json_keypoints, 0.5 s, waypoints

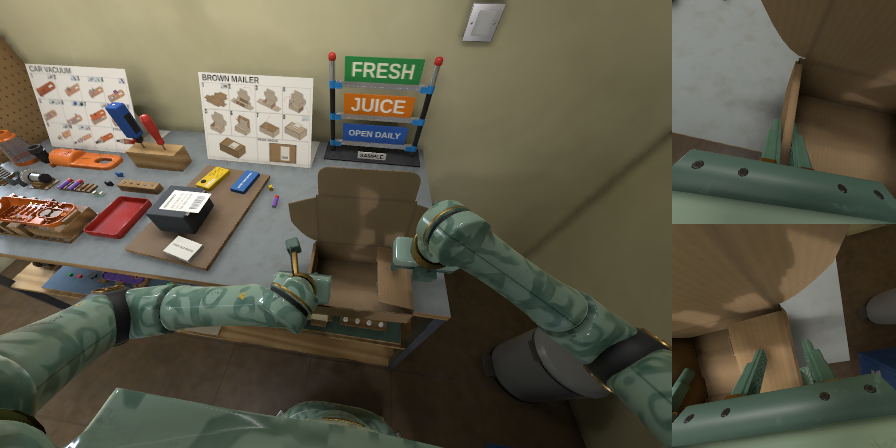R 433 -111 879, 28 4 -96, 3 -100 -4, 50. L 408 107 821, 62 2 -79, 3 -100 0, 9. Base. Head 8 50. Camera 155 11 1337, 64 9 -77, 14 -99 0
{"right": {"points": [398.9, -116.7, 994.5, 431.5, -76.3, 880.7, 433.7, -146.5, 878.1]}, "left": {"points": [333.8, 104.2, 915.9, 408.0, 92.6, 821.3, 407.1, 121.3, 821.4]}, "base": [0.0, 0.0, 0.000], "head": [0.140, 0.874]}

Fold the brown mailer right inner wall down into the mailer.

{"right": {"points": [373.8, -117.4, 914.6, 444.7, -81.3, 818.3, 446.5, -151.5, 818.8]}, "left": {"points": [333.5, 105.0, 912.3, 406.6, 96.8, 817.0, 406.2, 116.8, 817.1]}}
